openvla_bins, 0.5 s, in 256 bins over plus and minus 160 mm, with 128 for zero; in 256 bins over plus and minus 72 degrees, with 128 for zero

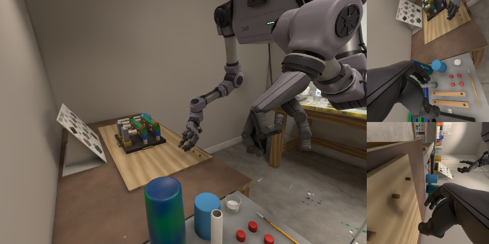R -2 122 870, -67 71 -22, 42 13 -90, 41, tips 15 19 124, 23 75 125, 5 75 125, -11 40 66, -27 38 59. L 192 48 348, 21 98 -3, 85 -20 -49, 65, tips 15 -7 125, 24 -86 125, 5 -87 125, -11 -40 66, -27 -37 60. Base. Camera 466, -5 -95 -32

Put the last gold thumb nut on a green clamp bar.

127 128 128 128 128 128 109 128 128 128 128 128 128 128 128 128 128 128 128 128 128 128 128 128 128 128 128 128 172 128 128 128 128 128 128 128 128 128 128 128 128 128 128 128 95 103 128
